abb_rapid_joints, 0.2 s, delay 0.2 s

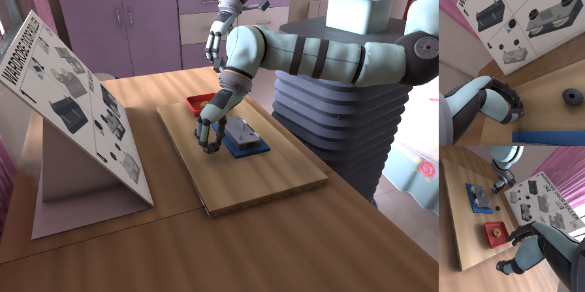R joints 63 58 -81 137 51 -89 110, 375 -115 128, 0 0 -100, 95 31 0, 44, tips 12 11 105, 20 68 105, 5 68 105. L joints 43 24 -43 86 37 -96 97, 559 128 48, 0 0 -100, -96 -30 0, 16, tips 13 -24 104, 20 -51 105, 6 -53 105. Torso joints 254. Base. Camera 838 569 392, -46 -69 -55, -83 56 0
T_ROB_R: MoveAbsJ [63.0,58.3,-81.1,137.0,50.6,-88.9,109.5], vmax, fine, tool0;
T_ROB_R: g_MoveTo 43.7;
T_ROB_R: Set_thumb [12.3,11.3,104.5];
T_ROB_R: Set_index [20.2,67.5,105.2];
T_ROB_R: Set_middle [4.9,67.7,105.1];
T_ROB_L: MoveAbsJ [43.5,24.4,-43.5,85.9,37.5,-96.4,97.1], vmax, fine, tool0;
T_ROB_L: g_MoveTo 15.6;
T_ROB_L: Set_thumb [12.9,-23.8,104.1];
T_ROB_L: Set_index [20.4,-51.1,105.3];
T_ROB_L: Set_middle [5.5,-52.8,105.2];
Set_torso [253.6];
Set_base [0.0,0.0,0.0];

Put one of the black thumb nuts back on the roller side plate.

T_ROB_R: g_MoveTo 43.8;
T_ROB_R: Set_thumb [12.4,10.7,104.5];
T_ROB_R: Set_index [20.1,68.1,105.2];
T_ROB_R: Set_middle [4.9,68.2,105.1];
T_ROB_L: MoveAbsJ [42.0,23.9,-38.2,94.8,42.2,-109.9,101.3], vmax, fine, tool0;
T_ROB_L: g_MoveTo 0.5;
T_ROB_L: Set_thumb [14.3,-39.0,99.6];
T_ROB_L: Set_index [19.0,-43.9,103.1];
T_ROB_L: Set_middle [5.2,-45.2,102.2];
Set_base [-0.1,0.0,0.0];
